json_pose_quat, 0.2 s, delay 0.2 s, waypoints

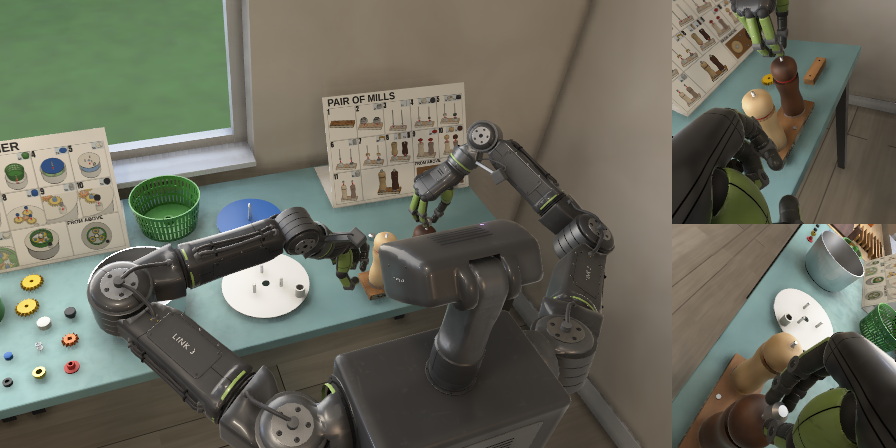R 512 -254 195, 0 0 -100, 0 100 0, 9, tips 15 33 124, 24 56 125, 7 58 125, -10 43 56, -22 42 50. L 370 -26 218, -28 -28 -92, -71 70 0, 13, tips 18 -27 107, 17 -67 108, 6 -44 74, -10 -40 66, -22 -39 59. Base. Camera -336 341 1079, 68 -29 -67, -34 -94 6
{"right": {"position": [0.512, -0.254, 0.195], "rotation": [0.002, -0.002, -1.000, -0.002], "gripper": 0.009, "thumb": [0.015, 0.033, 0.124], "index": [0.024, 0.056, 0.125], "middle": [0.007, 0.058, 0.125], "ring": [-0.010, 0.043, 0.056], "little": [-0.022, 0.042, 0.050]}, "left": {"position": [0.370, -0.026, 0.218], "rotation": [0.185, 0.380, -0.903, 0.075], "gripper": 0.013, "thumb": [0.018, -0.027, 0.107], "index": [0.017, -0.067, 0.108], "middle": [0.006, -0.044, 0.074], "ring": [-0.010, -0.040, 0.066], "little": [-0.022, -0.039, 0.059]}, "base": [0.000, 0.000, 0.000]}

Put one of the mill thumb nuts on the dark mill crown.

{"right": {"position": [0.511, -0.254, 0.189], "rotation": [0.002, -0.006, -1.000, -0.002], "gripper": 0.000, "thumb": [0.015, 0.043, 0.121], "index": [0.023, 0.052, 0.124], "middle": [0.006, 0.051, 0.122], "ring": [-0.010, 0.042, 0.056], "little": [-0.021, 0.041, 0.052]}, "left": {"position": [0.371, -0.026, 0.217], "rotation": [0.184, 0.382, -0.903, 0.075], "thumb": [0.017, -0.027, 0.106], "ring": [-0.010, -0.041, 0.065], "little": [-0.021, -0.039, 0.059]}}
